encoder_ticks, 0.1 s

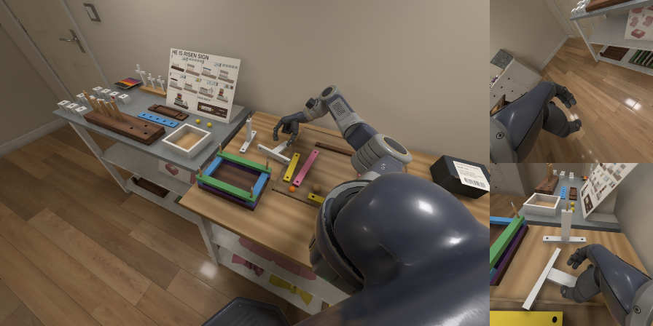R joints 68 78 -74 34 112 -84 -40, 506 -517 55, -16 45 -88, 98 21 -6, 44, tips 15 17 124, 24 77 126, 7 76 125, -10 40 66, -21 39 60. L joints 87 56 -49 118 58 -102 12, 385 410 144, 0 0 -100, -99 -17 0, 32, tips 15 -23 124, 23 -70 125, 7 -70 125, -10 -40 66, -22 -39 59. Torso joints 502. Base. Head -34 46. Camera 99 -46 545, 57 -39 -72, -56 -83 0
2820,2937,1211,2435,3321,1094,1593,44,15,17,124,24,77,126,7,76,125,-10,40,66,-21,39,60,3040,2686,1489,3388,2707,890,2188,32,15,-23,124,23,-70,125,7,-70,125,-10,-40,66,-22,-39,59,502,0,0,2048,1657,2572

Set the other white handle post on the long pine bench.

2813,2921,1213,2419,3313,1098,1571,45,15,17,124,24,77,126,7,76,125,-10,40,66,-21,39,60,3040,2686,1489,3388,2707,890,2188,32,15,-23,124,23,-70,125,6,-71,125,-10,-40,66,-21,-39,58,502,0,0,2048,1657,2572
